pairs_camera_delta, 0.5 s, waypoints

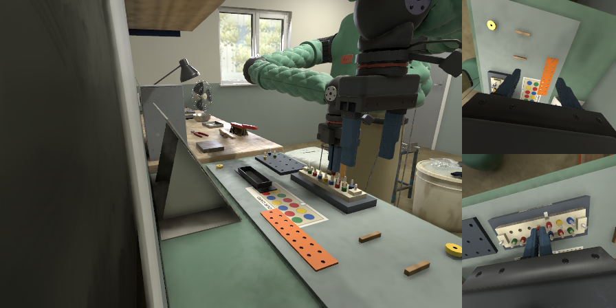R 298 37 688, 3 95 30, 35 27 -89, 5. L 221 0 383, 3 95 30, -93 13 -33, 72. Base. Camera 1193, -3 -95 -30

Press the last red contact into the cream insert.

R: position x=+0 y=+10 z=+4 grip=-5 | L: position x=+0 y=+0 z=+0 | base forward=+0 left=+0 turn_left=+0.0
